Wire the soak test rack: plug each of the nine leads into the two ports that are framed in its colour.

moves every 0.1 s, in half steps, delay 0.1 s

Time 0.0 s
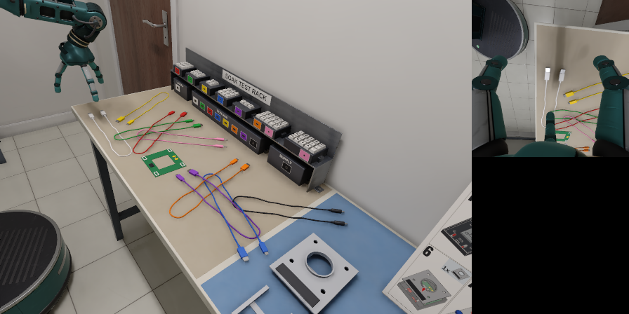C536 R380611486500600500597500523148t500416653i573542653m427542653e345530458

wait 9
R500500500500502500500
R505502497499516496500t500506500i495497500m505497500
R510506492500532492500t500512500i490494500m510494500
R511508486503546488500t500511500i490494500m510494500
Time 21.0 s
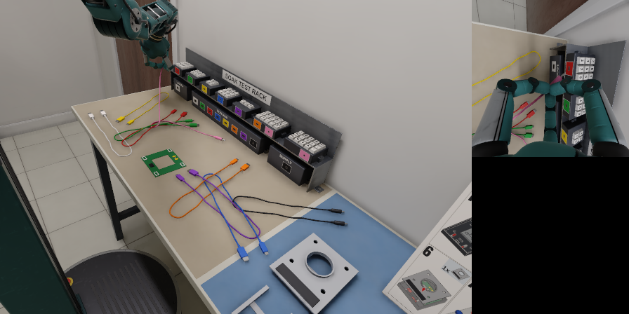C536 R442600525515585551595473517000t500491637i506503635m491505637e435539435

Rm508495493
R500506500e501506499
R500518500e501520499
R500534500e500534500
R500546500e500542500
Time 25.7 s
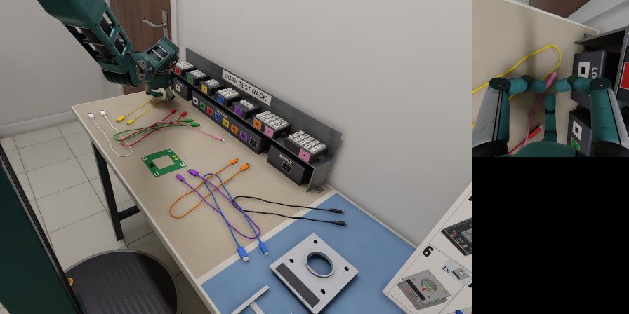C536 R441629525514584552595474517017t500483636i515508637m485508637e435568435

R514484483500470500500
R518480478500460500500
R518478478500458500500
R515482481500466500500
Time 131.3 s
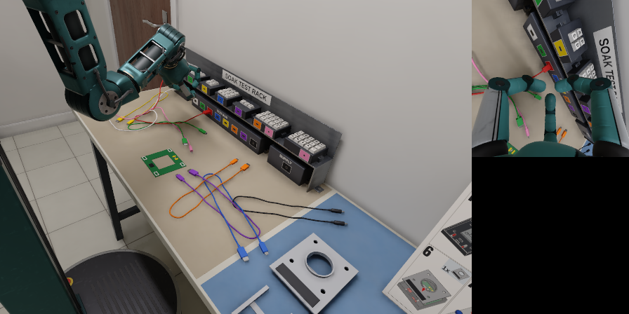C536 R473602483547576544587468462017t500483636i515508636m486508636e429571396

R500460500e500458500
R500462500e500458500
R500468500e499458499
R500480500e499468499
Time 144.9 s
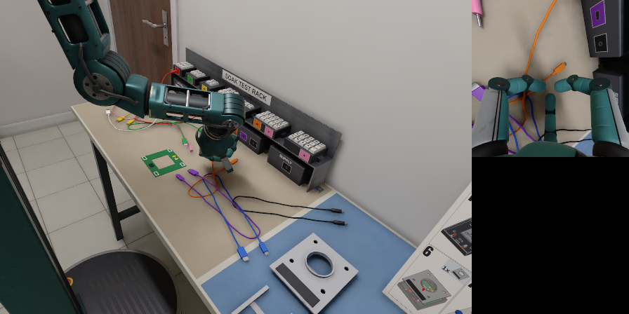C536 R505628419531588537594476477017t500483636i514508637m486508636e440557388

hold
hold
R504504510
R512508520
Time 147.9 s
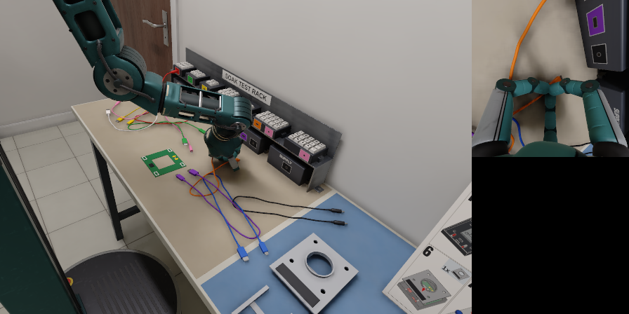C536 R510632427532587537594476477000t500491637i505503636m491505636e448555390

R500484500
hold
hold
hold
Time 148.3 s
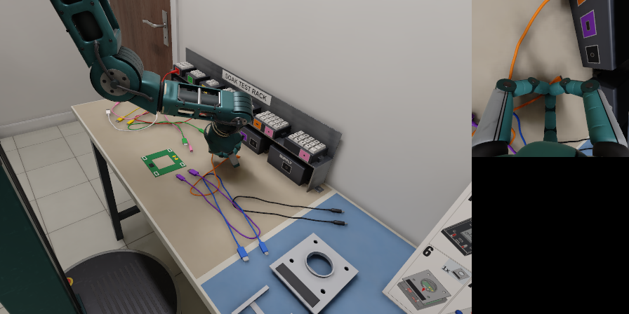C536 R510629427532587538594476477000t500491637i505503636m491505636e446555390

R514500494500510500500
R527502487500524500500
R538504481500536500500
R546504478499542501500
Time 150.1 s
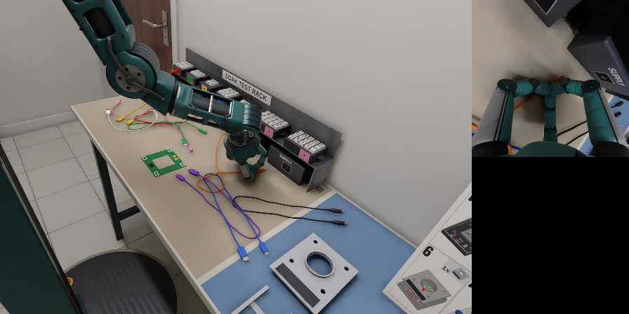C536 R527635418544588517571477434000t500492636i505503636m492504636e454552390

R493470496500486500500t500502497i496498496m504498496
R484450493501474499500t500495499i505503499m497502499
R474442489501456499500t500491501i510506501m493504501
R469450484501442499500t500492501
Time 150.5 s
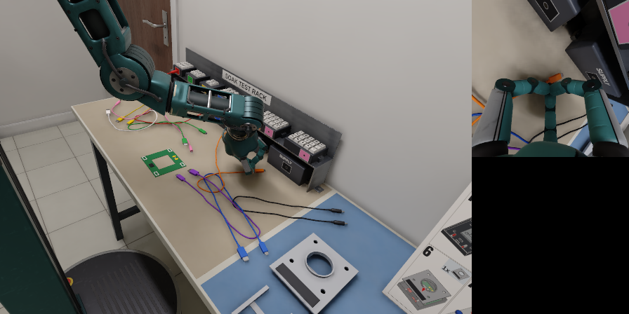C536 R524627417542588523580477445003t500489635i507504634m491505635e452553389

R467472482503436497500
R467492482504434496500
R466502484503434494500t500501500
R467502485503434494500t500501500
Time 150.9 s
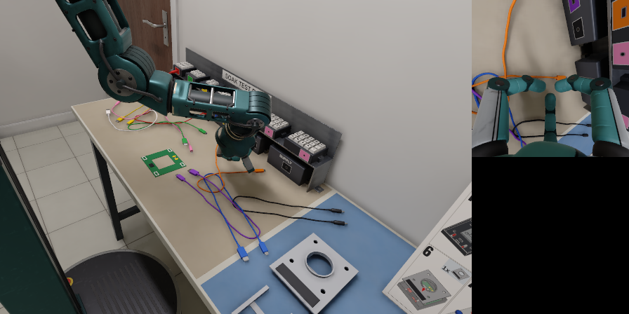C536 R517622414529586543596474487017t500483636i515509637m486508637e452553387

R467502485503434491500i499500500
R470502485504436490500
R471502486504436490500
R470502488505434491500
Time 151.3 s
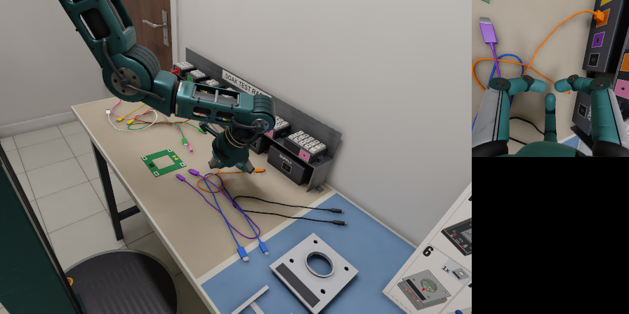C536 R509622411510583555589468532017t500484636i514508637m486508637e455552386

R467502488503432494500
R466500487500434497500
R464498488496434499500
R462504488493436502500
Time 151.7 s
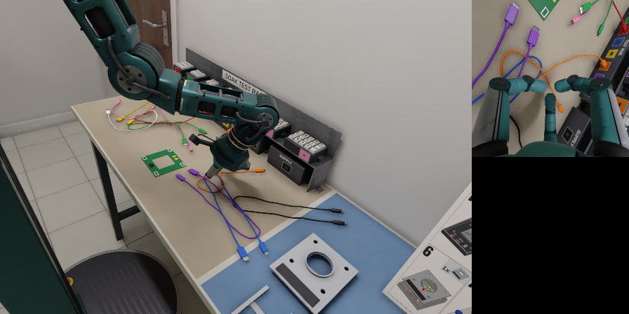C536 R501623408486582555562464570016t500484636i514508637m486508637e457551387

R462516491492444503500
R466524492489456503500
R472524495487468505500
R480520498490478504500
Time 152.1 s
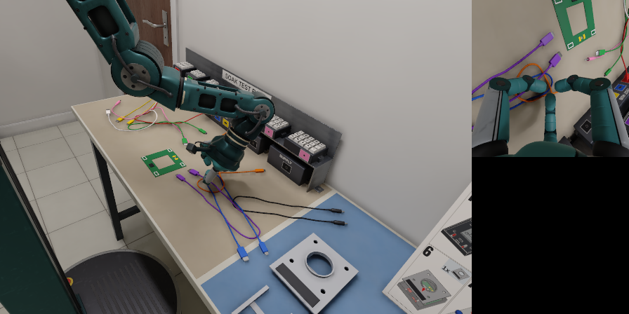C536 R493626405465585539531471591016t500484636i514508637m486508637e457551390

R490510499496490502500
hold
hold
hold
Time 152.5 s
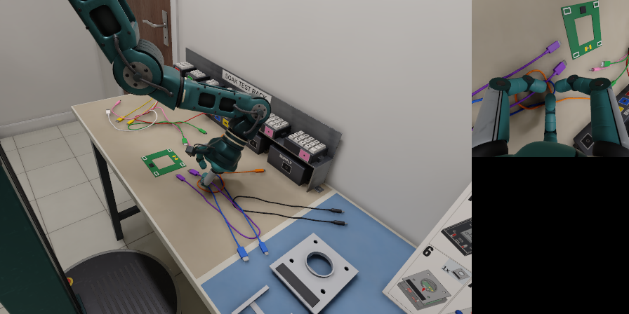C536 R491628405461586534525474593016t500484636i514508637m486508637e457551392

R493504504500498500500t500497500i502501500m498501500
R485510513500496500500
R474514522500494500500
R467516526500492500500
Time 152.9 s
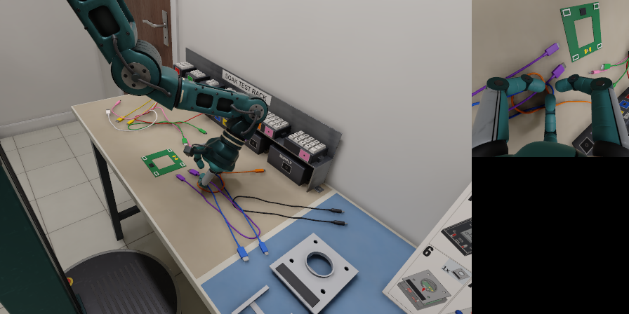C536 R489630407461586533523474594020t500481636i516509637m484509637e456552392

R467518523500492500500
R474516519500494500500
R485516510
R497516503
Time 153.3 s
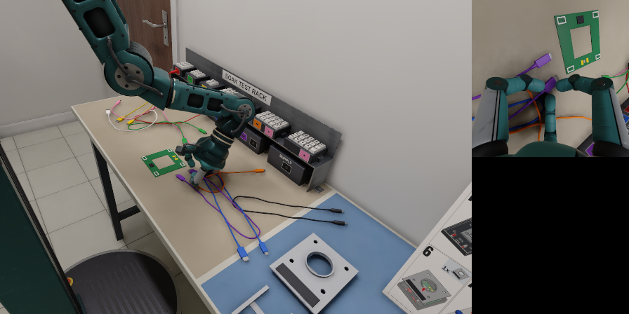C536 R482633411459586531518474595021t500481636i516509637m484509637e451553394

R511510494
R518504487
R511504491
R501504499t500500501m498501501
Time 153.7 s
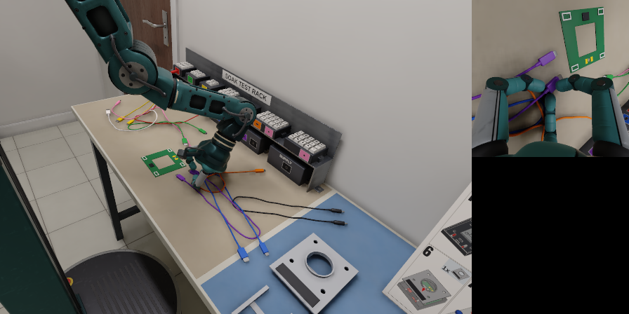C536 R484635410459586531518474595020t500481636i516509637m485508636e453552394

R497504500m497502501
hold
R499504501
Rt500499501m497502502
Rt500502501i497499500m500500502
Rt500505501i496497500m503498501
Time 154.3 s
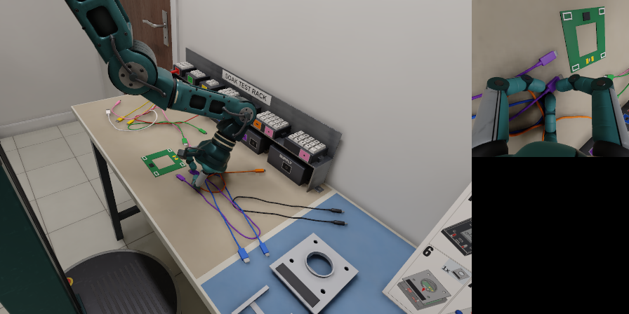C536 R484635410459586531518474595020t500482636i516509637m485509635e453552394

R499506501t500505500
Rt500505500i495497500m504498500
Rt500504500i495497500m504498500
Rt500504500i498499500m504498500
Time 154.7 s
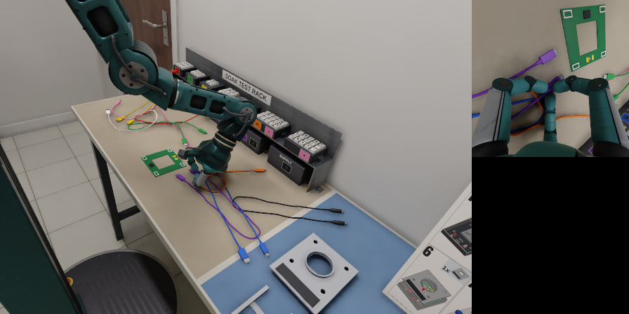C536 R485635410460586531518474595011t500487637i512507637m487507636e453552394

Rt500502498i497498498m503498498
Rt500504497i495497496m506497496
hold
hold
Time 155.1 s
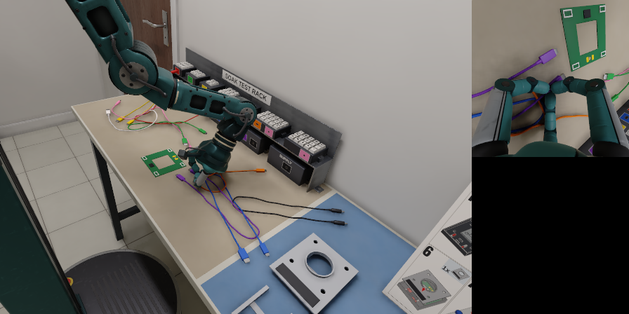C536 R485635410460586531518474595006t500489636i509505635m489506636e453552394

Ri498499499
Rt500503498i497498499m504498498
R496502499m505497497
R496496499t500504498i496498498
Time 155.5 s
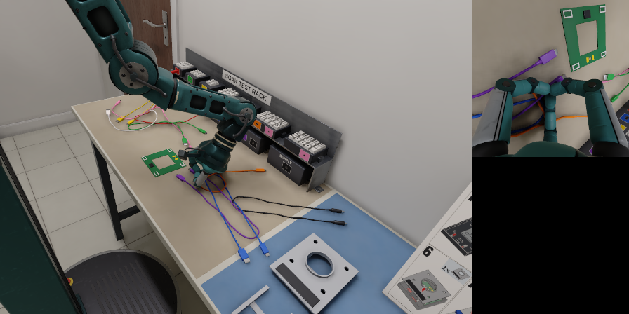C536 R484635410460586531518474595002t500491635i506504634m491505635e453552394

R496486499t500505497i495497497m506496496
R497478500m507496495
R500476500m507496496
R500480500
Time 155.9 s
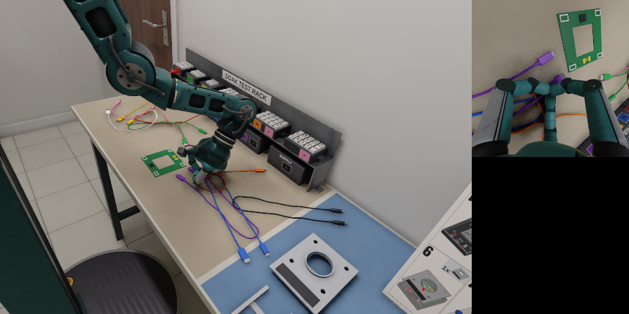C536 R484632410459586531518474595001t500491636i506503634m491505635e452553394

R500486500
R500492500
hold
hold
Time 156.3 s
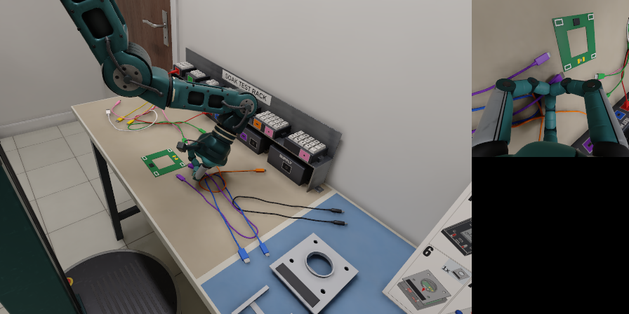C536 R484629410459586531518474595001t500491636i506503634m491505636e450553393

hold
R509488508510514496500
R517476519520528491500
R522470529524544490500
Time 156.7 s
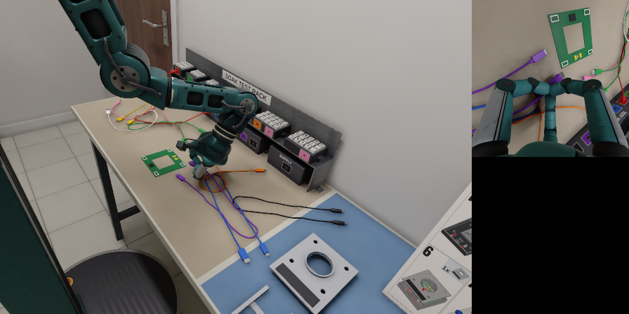C536 R485627412463585538524469592001t500491636i506503634m491505636e450554393

R525470538522556491500
R525482541518562498500
R523492542513566504500
R522498543510568507500
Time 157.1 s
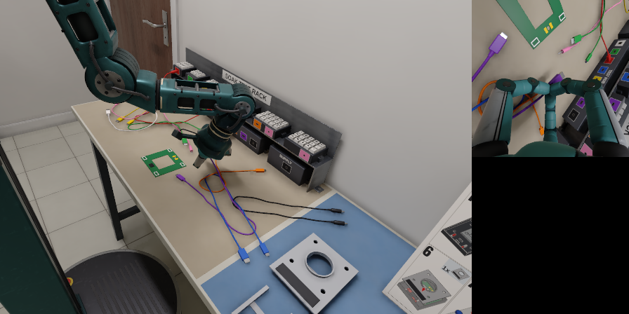C536 R491622421488579560557456569001t500491636i506503634m491505636e445555389

R523498542509566508500
R523500542509566508500t500506497m507496495
R522498543509568508500t500507496i494496496m508495494
R522498543509568508500t500506496i494497496m507496494
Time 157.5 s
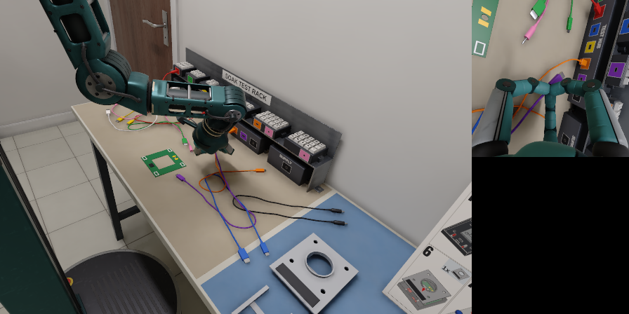C536 R497622430516575564585457530001t500491636i506503635m491505636e440556389

R522500543509566508500t500507496i493496495m508495494
R522500543509566508500t500508495i492495494m509495493
R524504545507566507500m510494492
R525522543507556504500
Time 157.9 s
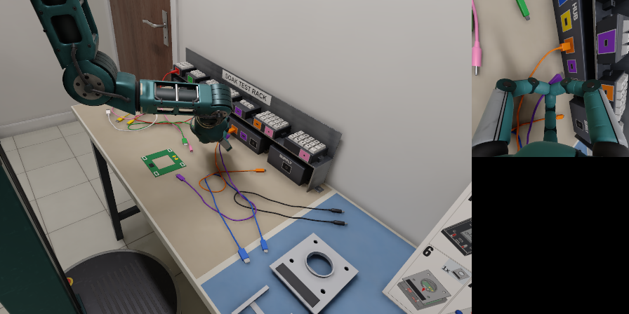C536 R503622440541573554591462482000t500491636i506503635m491505636e434557389

R526538539507544501500
R529534531506526500500
R527518523501510499500
R516508512
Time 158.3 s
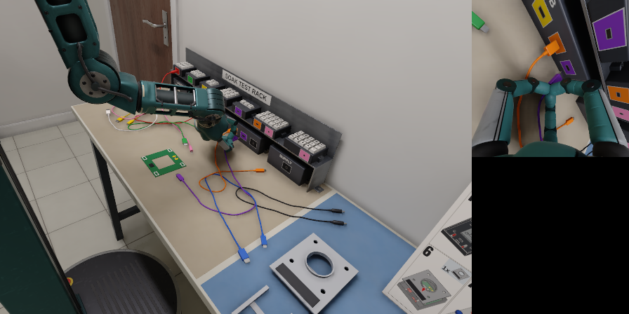C536 R509628447554572544583465457000t500491636i506503635m491505636e434557391

R506502503t500506496i494497496m507496494
hold
hold
R503498503501502499500
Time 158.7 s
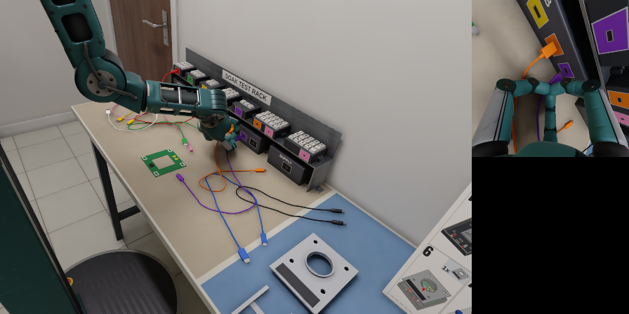C536 R510628448554572543583464457000t500491636i506503635m491505636e437557392

R507498507501504496500
R509500508501502496500
R507502507
R506500506
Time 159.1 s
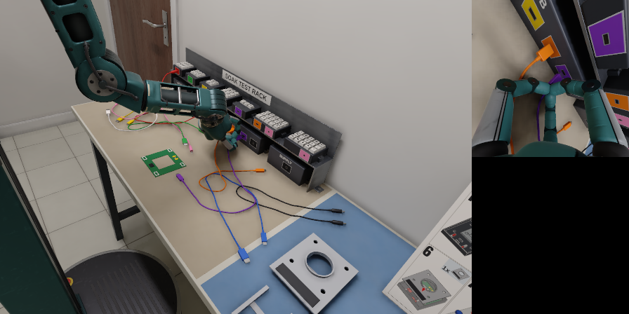C536 R512628449556570543581463455000t500491636i506503635m491505636e437557392

R504498504
R504498504
Rm508496494
Rt500507495i493496494m509495493
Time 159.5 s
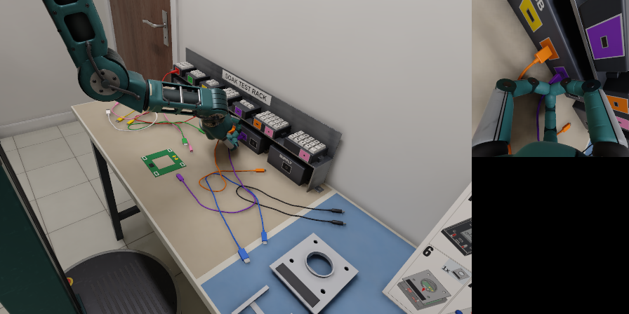C536 R512628450556570543581463455000t500491636i505503635m491505636e438557393

Rt500508495i492495494
R503500500i491495493m510494492
R501500499
R497500497t500508494
Rt500507495i493496494m509495493
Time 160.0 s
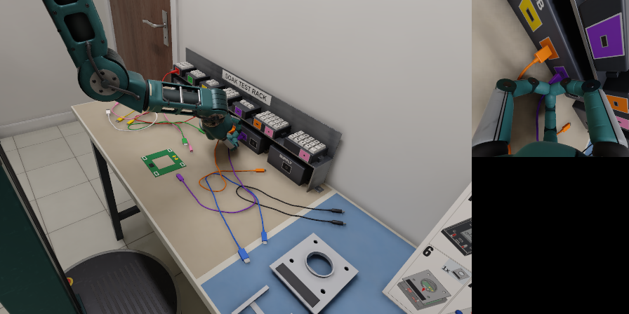C536 R512628450556570543581463455000t500491636i505503635m491505636e438557393

R500500500t500506496i494497496m507496494
R503500503
R504500504
R510500507
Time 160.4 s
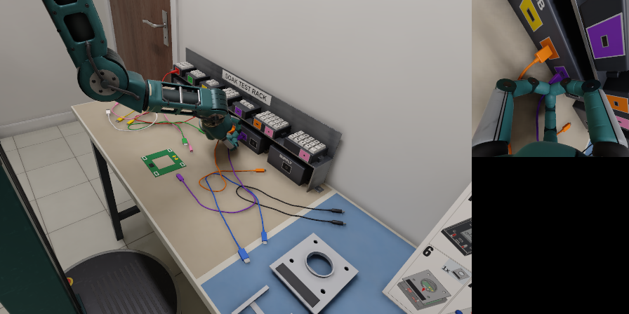C536 R512628450556570543581463455000t500491636i505503635m491505636e438557392

R513498510i494496495m508495494
R516496512t500507495i493496494m509495493
R520496514t500508495i492495494m510494492
R523496517
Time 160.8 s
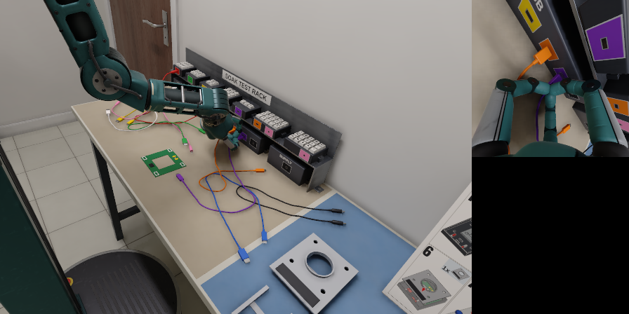C536 R513628451556571543582463455000t500491636i505503635m491505636e439556393

R526496519i492495494
R530494521
R533492521t500509495
R527494518
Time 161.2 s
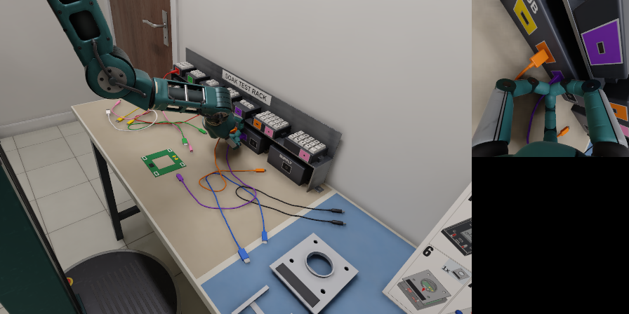C536 R514628452555571543582464455001t500491636i505503635m491505636e442556394

R524496518
R517498511
R507500504
R501500499
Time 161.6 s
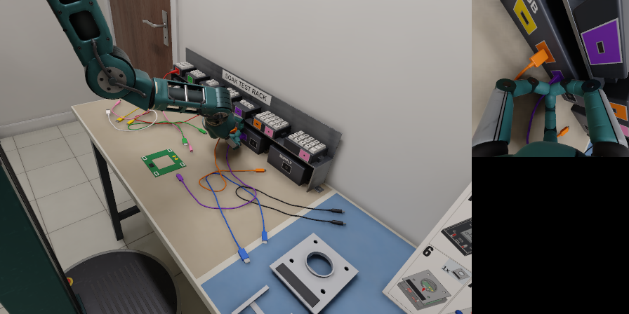C536 R514628452556571543582463455001t500491636i505503635m491505636e441556394

R496500496
hold
Rt500508495i493496494m509495493
R497500497t500506496i494497496m508495494
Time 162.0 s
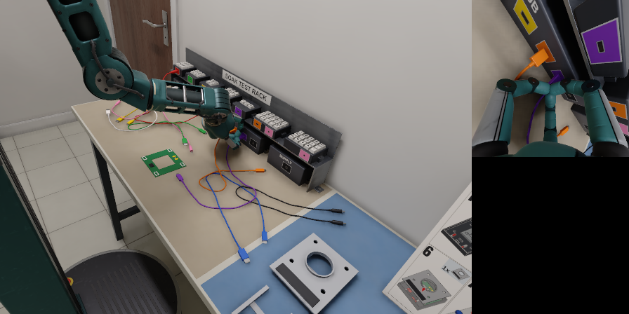C536 R514628451556570543581463455000t500491637i505503635m491505637e440556393

Rt500507495i493496495
Rm509495493
R496500496t500504496i497498496m505497494
R494502494t500497498i504502499m499500497
R491500492t500493500i508505501m495503500
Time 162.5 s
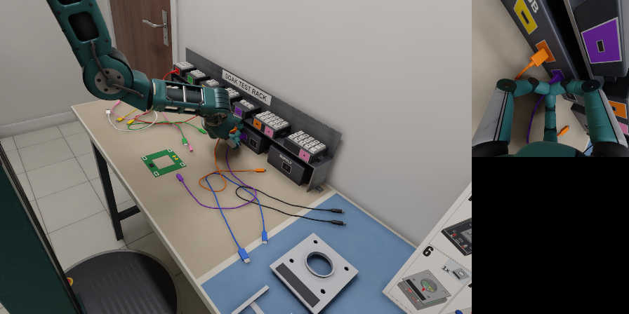C536 R514628451556570543581463455000t500491637i505503636m491505637e439556393

R489498492t500492501i508505502m493504501
R486496489t500495501
R481492485m498501500
R470478477
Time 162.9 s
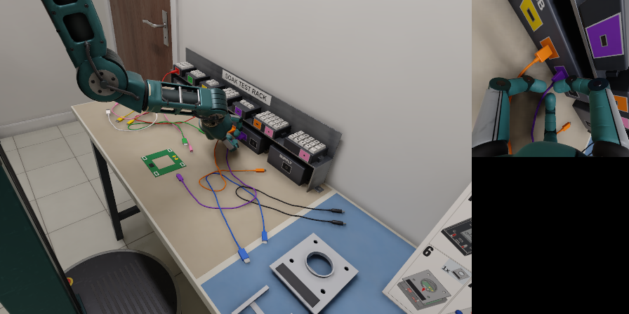C536 R511628449556570543581463455016t500483637i513508636m486508636e437557392

R460468470
R471476478
R490490490
hold
